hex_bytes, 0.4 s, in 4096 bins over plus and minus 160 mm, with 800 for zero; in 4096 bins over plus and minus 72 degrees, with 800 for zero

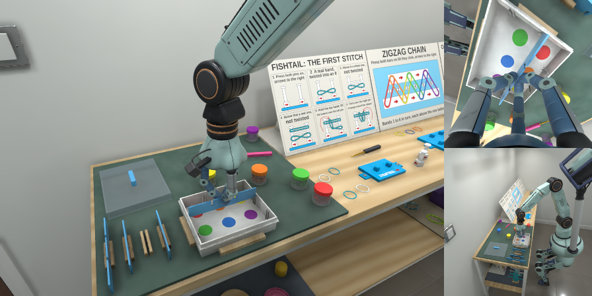R 2 376 432, 1 100 -4, -41 4 91, 0, tips 0 -9 147, 6 5 146, -6 5 146. Base. Camera 440, 0 51 86, 100 0 0

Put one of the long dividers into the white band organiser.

80280386880680E7FFFD6800800800800800800800800800800800800
